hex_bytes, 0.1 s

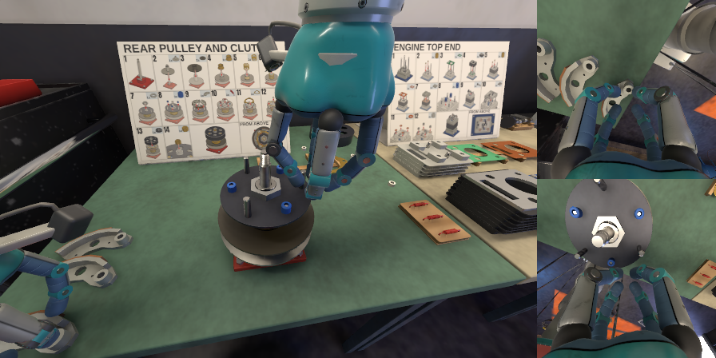R 48 118 151, 0 100 0, 98 0 -21, 17, tips 0 -15 123, 15 0 123, 0 15 123, -15 0 123. L -236 226 46, 1 100 -2, 98 -1 -21, 26, tips 0 19 123, 20 0 123, 0 -20 123, -19 0 123. Base. Head -9 38. Camera 271, 0 62 79, 100 0 0

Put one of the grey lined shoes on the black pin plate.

85A91D82C7FE7F378CDDB800800800800800800800800800800800800800800800800800800CB1800800800800800800800800800800800800800800800800800
